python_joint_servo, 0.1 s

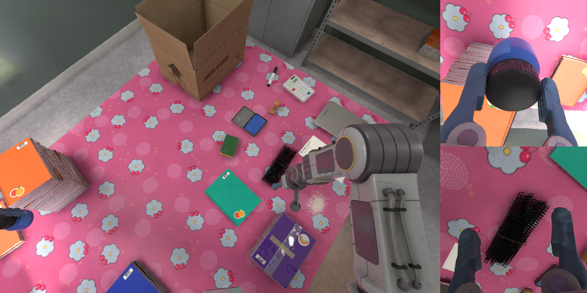R joints 110 4 -6 109 -4 -1 -6, 323 -258 562, 0 0 -100, 0 100 0, 72. L joints 144 50 -32 79 17 -42 -33, 280 594 706, 0 0 -100, -57 82 0, 49. Torso joints 647. Base. Camera 215 -4 1296, 36 -3 -93, -9 -100 0
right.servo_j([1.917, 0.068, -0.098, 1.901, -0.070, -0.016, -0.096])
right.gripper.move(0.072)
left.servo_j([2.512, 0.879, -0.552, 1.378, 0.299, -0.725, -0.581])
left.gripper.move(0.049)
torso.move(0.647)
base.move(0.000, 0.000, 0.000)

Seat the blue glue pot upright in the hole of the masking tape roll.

right.servo_j([1.918, 0.069, -0.100, 1.900, -0.070, -0.017, -0.098])
left.servo_j([2.513, 0.877, -0.551, 1.380, 0.300, -0.724, -0.579])
left.gripper.move(0.040)
base.move(0.008, -0.018, -0.039)
